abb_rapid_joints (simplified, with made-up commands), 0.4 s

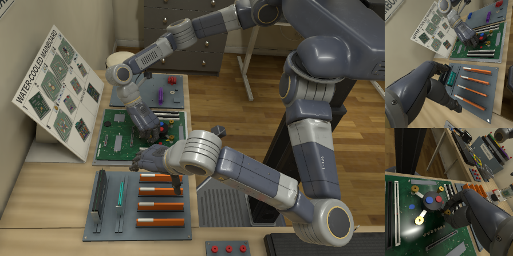R joints 4 63 -76 50 97 -87 -98, 452 37 42, 0 0 -100, -76 66 0, 7, tips 12 36 123, 24 57 125, 6 59 125, -10 42 57, -22 41 51. L joints 86 62 -72 108 86 -81 -30, 413 310 192, 0 0 -100, -71 70 0, 96, tips 15 12 123, 21 -106 124, 4 -106 125, -13 -107 122, -28 -104 102. Torso joints 607. Base. Camera 424 746 825, -12 -69 -72, -99 6 10
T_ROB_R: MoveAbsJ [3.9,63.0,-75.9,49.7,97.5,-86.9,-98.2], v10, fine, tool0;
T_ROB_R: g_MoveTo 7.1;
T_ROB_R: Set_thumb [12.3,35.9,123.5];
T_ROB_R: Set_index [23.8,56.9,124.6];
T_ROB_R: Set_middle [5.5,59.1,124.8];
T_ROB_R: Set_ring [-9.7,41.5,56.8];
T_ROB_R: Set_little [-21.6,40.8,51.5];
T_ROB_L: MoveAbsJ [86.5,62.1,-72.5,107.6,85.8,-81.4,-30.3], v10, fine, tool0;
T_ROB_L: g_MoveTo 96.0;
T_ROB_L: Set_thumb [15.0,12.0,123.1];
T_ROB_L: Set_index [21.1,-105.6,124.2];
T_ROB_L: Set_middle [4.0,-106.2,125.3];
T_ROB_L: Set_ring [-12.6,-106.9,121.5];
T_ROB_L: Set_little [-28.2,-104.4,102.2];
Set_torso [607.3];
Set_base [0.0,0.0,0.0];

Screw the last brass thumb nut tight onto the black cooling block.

T_ROB_R: MoveAbsJ [7.8,61.7,-77.0,55.0,96.8,-81.8,-89.2], v60, fine, tool0;
T_ROB_R: g_MoveTo 0.0;
T_ROB_R: Set_thumb [19.2,57.6,114.5];
T_ROB_R: Set_index [21.8,48.2,121.2];
T_ROB_R: Set_middle [5.5,47.9,119.6];
T_ROB_R: Set_ring [-10.6,42.1,56.4];
T_ROB_R: Set_little [-21.3,41.0,51.4];
T_ROB_L: MoveAbsJ [86.5,62.2,-72.4,107.6,85.9,-81.4,-30.3], v10, fine, tool0;
Set_base [0.1,0.1,0.0];
